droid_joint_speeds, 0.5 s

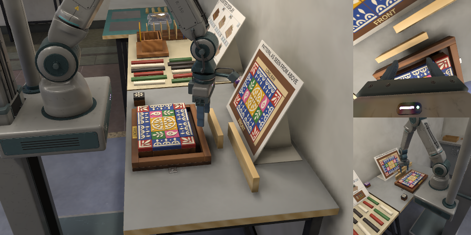R joints -3 29 -13 123 13 29 2, 470 -53 84, 0 0 -100, -37 -93 0, 74. Torso joints 532. Base. Camera 308 -972 640, 7 85 -52, 99 -10 -3

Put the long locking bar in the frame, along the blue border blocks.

[-0.07, 0.32, -0.41, -0.51, 0.39, 0.34, 1.16, 0.79, 0.000, 0.000, 0.000, 0.000]
